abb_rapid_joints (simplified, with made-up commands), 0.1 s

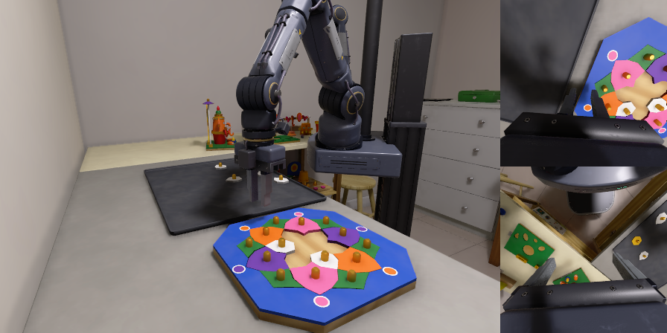R joints -30 10 4 107 -18 75 41, 342 -90 281, 0 0 -100, 0 100 0, 110. L joints 47 25 -28 94 6 44 -14, 217 615 65, 0 0 -100, -87 50 1, 28. Torso joints 510. Base. Camera 56 1183 304, 29 -92 -27, -95 -30 -2
T_ROB_R: MoveAbsJ [-29.9,10.2,4.2,106.8,-17.9,75.4,40.6], v10, fine, tool0;
T_ROB_R: g_MoveTo 110.0;
T_ROB_L: MoveAbsJ [46.6,25.0,-27.8,94.5,6.5,43.9,-14.1], v10, fine, tool0;
T_ROB_L: g_MoveTo 27.8;
Set_torso [509.9];
Set_base [0.0,0.0,0.0];

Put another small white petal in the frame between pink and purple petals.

T_ROB_L: MoveAbsJ [37.5,22.9,-29.9,101.2,3.2,40.5,-3.6], v400, fine, tool0;
